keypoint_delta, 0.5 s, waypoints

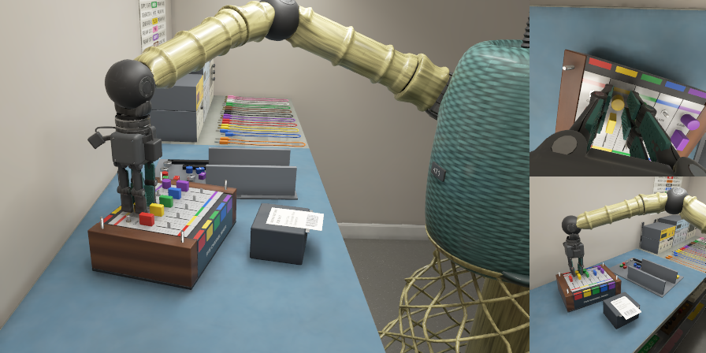R -233 393 805, 0 100 0, 24 0 97, 25. Base. Camera 511, 2 38 93, 100 -4 0

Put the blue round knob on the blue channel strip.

R502448548499500501499500501 B500500500
